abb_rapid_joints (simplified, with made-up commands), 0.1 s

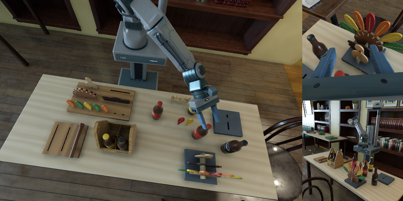R joints 1 41 50 107 46 -30 116, 618 393 302, 72 47 -51, 54 -84 -1, 58. Torso joints 534. Base. Camera 838 116 887, -45 3 -89, -8 99 7
MoveAbsJ [0.6,41.4,49.7,106.8,45.9,-30.4,115.6], v10, fine, tool0;
g_MoveTo 58.1;
Set_torso [534.3];
Set_base [0.0,0.0,0.0];

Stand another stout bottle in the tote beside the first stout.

MoveAbsJ [-7.0,46.9,47.2,99.0,47.9,-30.5,111.6], v400, fine, tool0;
Set_base [0.1,0.0,0.0];
